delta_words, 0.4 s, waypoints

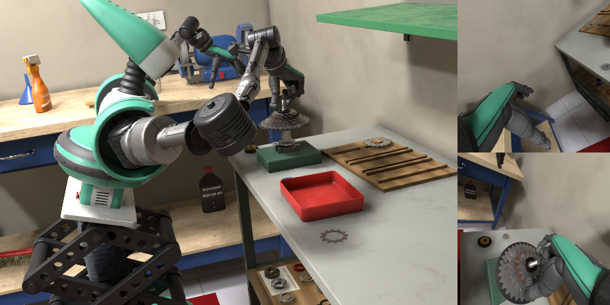R 106 341 1318, -3 100 0, 55 1 83, 36, tips 15 12 111, 15 82 112, 6 44 74, -10 40 66, -21 39 60. L -40 331 1696, 0 100 -1, -97 0 -23, 96, tips 15 12 123, 21 -106 124, 4 -106 125, -13 -107 122, -28 -104 102. Base. Camera 1315, -4 32 95, 99 12 0

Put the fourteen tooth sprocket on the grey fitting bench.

R right 1 down 14 away 1 cw 1t500500500i500500500m500500500r499500500l500499500 L right 0 B500500500
